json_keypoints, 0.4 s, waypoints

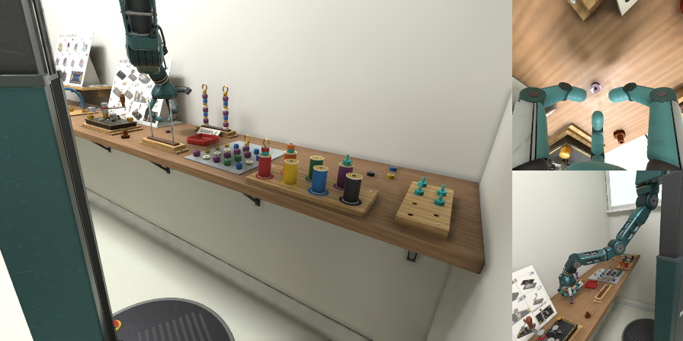R 213 545 48, 0 -2 -100, -70 -72 1, 37, tips 0 -27 137, 23 13 136, -23 13 137. Base. Camera 12 -619 278, 43 83 -36, 89 -46 3
{"arm": {"points": [212.3, 546.6, 167.5, 232.8, 565.0, 47.3, 192.9, 524.2, 47.7], "thumb": [0.0, -27.0, 136.7], "index": [23.1, 13.3, 136.0], "middle": [-23.2, 13.4, 136.6]}, "base": [0.0, 0.0, 0.000]}

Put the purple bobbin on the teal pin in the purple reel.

{"arm": {"points": [211.8, 547.3, 140.0, 231.9, 567.6, 20.1, 193.3, 526.0, 20.0], "index": [23.0, 13.7, 135.9], "middle": [-23.2, 13.9, 136.7]}}
